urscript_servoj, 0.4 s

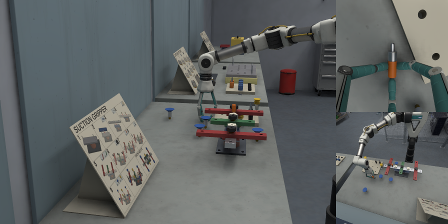R joints 78 51 -99 55 -86 70 58, 616 -433 13, 0 0 -100, -58 81 0, 24, tips 0 -14 200, 12 8 201, -23 13 199. Torso joints 446. Base. Camera 455 1519 603, 17 -95 -27, -98 -18 0
servoj([1.3631, 0.8963, -1.7238, 0.9608, -1.5014, 1.2303, 1.0158])
rq_move(220)
set_thumb([0.000, -0.014, 0.200])
set_index([0.012, 0.008, 0.201])
set_middle([-0.023, 0.013, 0.199])
set_torso([0.446])
set_base([0.000, 0.000, 0.0000])

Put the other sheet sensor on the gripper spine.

servoj([1.4134, 0.9159, -1.7373, 0.9967, -1.4978, 1.2660, 1.0309])
rq_move(242)
set_thumb([0.000, -0.007, 0.198])
set_index([0.006, -0.001, 0.198])
set_middle([-0.023, 0.014, 0.199])
set_base([0.000, 0.000, 0.0001])
